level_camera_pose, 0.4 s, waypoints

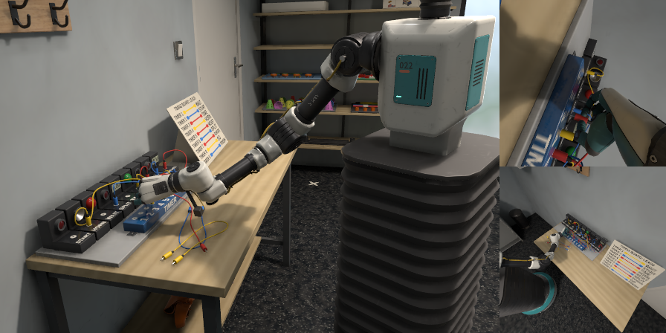R -352 513 1151, -59 43 69, -77 -2 -64, 1, tips 19 35 106, 20 56 108, 7 46 63, -10 43 55, -22 42 50. Base. Camera 1307, -1 34 94, 100 3 0
R412628538441543569423498436001t500500500i500500500m500500500r500500500l500500500 B500500500

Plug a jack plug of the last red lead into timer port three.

R412630538441543569423498436000t501509496i501492496l500500501 B499500500
